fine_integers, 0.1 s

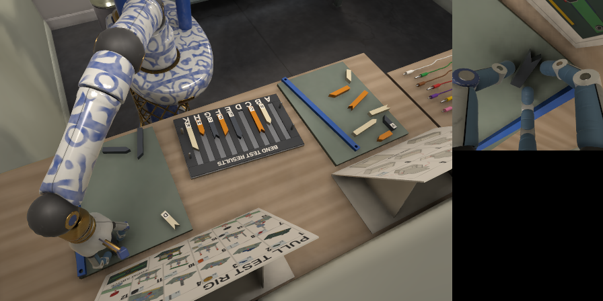R 601 -306 35, -1 3 -100, 13 -99 -3, 37, tips 0 -27 146, 23 13 147, -22 13 146. Base. Camera 846 -123 751, -44 23 -87, 42 91 3
60103,-30615,3521,-31061,-1997,72,3702,0,-2687,14629,2302,1345,14652,-2250,1303,14630,0,0,0

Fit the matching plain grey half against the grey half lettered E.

60116,-30619,2793,-31070,-1988,53,3656,0,-2690,14623,2241,1339,14648,-2180,1325,14620,-10,-3,0
